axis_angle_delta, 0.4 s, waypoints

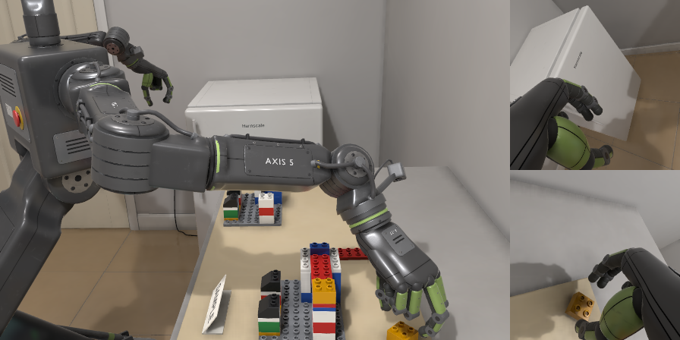R 238 -766 861, 1 0 -100, 3 -100 0, 52, tips 15 13 124, 24 79 125, 6 80 125, -10 41 66, -22 39 59. L 418 302 972, 0 1 -100, -100 -1 0, 42, tips 15 -18 124, 23 -75 125, 6 -75 125, -10 -40 66, -22 -39 59. Base. Camera -263 -1088 1312, 56 74 -36, 78 -62 -5

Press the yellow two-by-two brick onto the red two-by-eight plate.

right position: -0.3 0.2 -2.8; rotation: 0.02 0.05 -1.00 1.0; gripper: 3.8; thumb: 0.0 0.7 0.0; index: 0.0 -0.8 0.0; middle: 0.0 -0.8 0.0; ring: 0.0 0.0 0.0; little: 0.1 0.0 0.0
left position: 0.0 0.0 0.0; rotation: -0.99 0.09 -0.05 0.1; gripper: 4.2; thumb: 0.0 0.1 0.0; index: 0.0 0.0 0.0; middle: 0.0 0.0 0.0; little: 0.0 0.0 0.0
base: 0.0 0.0 0.0
